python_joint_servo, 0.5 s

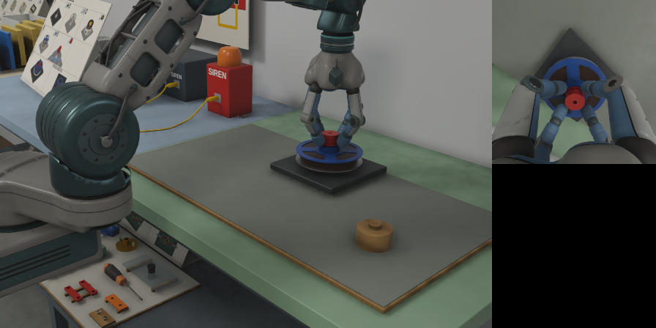R joints 70 -64 36 67 -1 76 -90, 586 -201 938, 0 0 -100, 8 100 0, 40, tips 0 -29 157, 29 0 157, 0 29 158, -29 0 158. Torso joints 532. Base. Camera -233 -875 1308, 62 69 -38, 75 -67 0
arm.servo_j([1.220, -1.118, 0.636, 1.178, -0.017, 1.328, -1.572])
arm.gripper.move(0.040)
arm.move_thumb(0.000, -0.029, 0.157)
arm.move_index(0.029, 0.000, 0.157)
arm.move_middle(0.000, 0.029, 0.158)
arm.move_ring(-0.029, 0.000, 0.158)
torso.move(0.532)
base.move(0.000, 0.000, 0.000)

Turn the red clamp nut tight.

arm.servo_j([1.268, -1.179, 0.666, 1.134, 0.000, 1.339, -2.748])
arm.move_ring(-0.030, 0.000, 0.158)
torso.move(0.534)
